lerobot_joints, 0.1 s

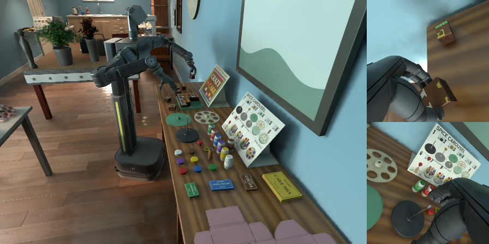R joints 126 104 -114 134 -108 72 -148, 392 -378 289, 0 0 -100, 100 0 0, 81, tips 13 -10 103, 18 89 104, 3 90 105, -11 90 102, -24 88 86. L joints 80 81 -104 99 60 -61 81, 450 479 102, -15 -19 -97, -62 -75 25, 34, tips 13 -15 104, 19 -62 105, 5 -62 105, -8 -34 51, -18 -33 46. Torso joints 774. Base. Camera 671 -1563 806, -12 84 -53, 99 16 2
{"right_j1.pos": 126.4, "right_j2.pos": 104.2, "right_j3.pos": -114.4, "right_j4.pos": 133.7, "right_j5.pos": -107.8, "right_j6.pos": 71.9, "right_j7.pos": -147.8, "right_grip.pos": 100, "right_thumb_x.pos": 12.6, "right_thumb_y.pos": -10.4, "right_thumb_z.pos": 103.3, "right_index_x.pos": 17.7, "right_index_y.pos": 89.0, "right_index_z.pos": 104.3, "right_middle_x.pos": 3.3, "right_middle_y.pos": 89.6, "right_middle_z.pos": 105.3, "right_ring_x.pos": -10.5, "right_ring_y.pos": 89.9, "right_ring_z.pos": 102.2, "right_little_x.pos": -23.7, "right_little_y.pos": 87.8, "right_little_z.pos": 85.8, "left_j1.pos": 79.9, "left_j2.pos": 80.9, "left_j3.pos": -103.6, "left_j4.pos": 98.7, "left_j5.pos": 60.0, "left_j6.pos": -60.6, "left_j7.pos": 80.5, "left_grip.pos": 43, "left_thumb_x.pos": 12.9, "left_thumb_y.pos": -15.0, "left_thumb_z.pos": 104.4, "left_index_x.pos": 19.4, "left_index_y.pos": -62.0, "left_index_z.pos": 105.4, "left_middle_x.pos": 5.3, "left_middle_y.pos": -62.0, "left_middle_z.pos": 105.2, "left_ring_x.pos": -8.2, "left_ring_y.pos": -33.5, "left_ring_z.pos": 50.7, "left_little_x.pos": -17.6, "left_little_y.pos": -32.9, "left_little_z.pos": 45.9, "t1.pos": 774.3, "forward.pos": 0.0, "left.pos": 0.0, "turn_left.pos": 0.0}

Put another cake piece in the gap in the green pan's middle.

{"right_j1.pos": 126.4, "right_j2.pos": 104.1, "right_j3.pos": -114.5, "right_j4.pos": 133.6, "right_j5.pos": -107.8, "right_j6.pos": 71.8, "right_j7.pos": -147.8, "right_grip.pos": 100, "right_thumb_x.pos": 12.5, "right_thumb_y.pos": -10.3, "right_thumb_z.pos": 103.3, "right_index_x.pos": 17.8, "right_index_y.pos": 89.0, "right_index_z.pos": 104.3, "right_middle_x.pos": 3.3, "right_middle_y.pos": 89.6, "right_middle_z.pos": 105.3, "right_ring_x.pos": -10.6, "right_ring_y.pos": 89.9, "right_ring_z.pos": 102.2, "right_little_x.pos": -23.7, "right_little_y.pos": 87.8, "right_little_z.pos": 85.8, "left_j1.pos": 81.8, "left_j2.pos": 80.0, "left_j3.pos": -101.3, "left_j4.pos": 106.0, "left_j5.pos": 60.3, "left_j6.pos": -62.8, "left_j7.pos": 72.1, "left_grip.pos": 24, "left_thumb_x.pos": 13.6, "left_thumb_y.pos": -22.3, "left_thumb_z.pos": 103.4, "left_index_x.pos": 19.0, "left_index_y.pos": -57.8, "left_index_z.pos": 104.7, "left_middle_x.pos": 5.2, "left_middle_y.pos": -57.8, "left_middle_z.pos": 104.2, "left_ring_x.pos": -8.2, "left_ring_y.pos": -33.6, "left_ring_z.pos": 49.8, "left_little_x.pos": -17.4, "left_little_y.pos": -32.9, "left_little_z.pos": 45.0, "t1.pos": 774.2, "forward.pos": -0.1, "left.pos": 0.1, "turn_left.pos": 0.0}
